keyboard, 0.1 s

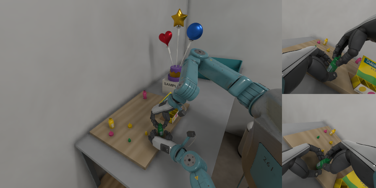R 56 469 492, 1 100 -3, -90 2 43, 15, tips 15 31 124, 24 61 126, 7 61 125. L 56 508 484, 7 33 94, 100 0 -8, 35, tips 15 -22 124, 21 -72 125, 4 -71 125. Base. Camera 555, -4 51 86, 100 7 0

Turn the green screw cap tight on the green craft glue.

R> x15 L> x7 thumb 0 -1 0 index 0 2 0 middle 0 2 0
